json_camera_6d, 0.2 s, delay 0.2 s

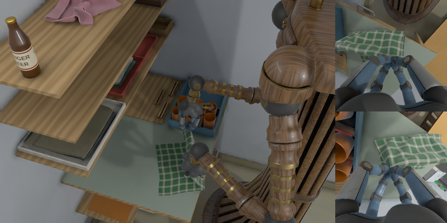R 97 90 1864, -16 81 56, -63 35 -69, 10, tips 0 -21 175, 7 -4 176, 1 8 177, -7 -3 175. L 121 288 1682, -3 43 90, 76 60 -26, 0, tips 0 10 179, 10 0 179, 0 -10 179, -9 0 177. Base. Camera 1594, -2 -68 -74
{"right": {"position": [0.097, 0.090, 1.864], "rotation": [0.757, 0.467, -0.458, -0.633, 0.346, -0.693], "gripper": 0.010, "thumb": [0.000, -0.021, 0.175], "index": [0.007, -0.004, 0.176], "middle": [0.001, 0.008, 0.177], "ring": [-0.007, -0.003, 0.175]}, "left": {"position": [0.121, 0.288, 1.682], "rotation": [0.653, -0.674, 0.345, 0.757, 0.599, -0.261], "gripper": 0.000, "thumb": [0.000, 0.010, 0.179], "index": [0.010, 0.000, 0.179], "middle": [0.000, -0.010, 0.179], "ring": [-0.009, 0.000, 0.177]}, "base": [0.000, 0.000, 0.000]}

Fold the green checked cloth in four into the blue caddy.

{"right": {"position": [0.055, 0.118, 1.890], "rotation": [0.762, 0.463, -0.453, -0.640, 0.431, -0.636], "gripper": 0.000, "thumb": [0.000, -0.008, 0.167], "index": [-0.018, 0.000, 0.157], "middle": [0.000, -0.020, 0.155], "ring": [0.018, 0.000, 0.157]}, "left": {"position": [0.078, 0.316, 1.707], "rotation": [0.631, -0.581, 0.514, 0.764, 0.579, -0.285], "gripper": 0.000, "thumb": [0.000, -0.013, 0.163], "index": [-0.022, 0.000, 0.156], "middle": [0.000, 0.021, 0.155], "ring": [0.019, 0.000, 0.157]}, "base": [0.000, 0.000, 0.000]}
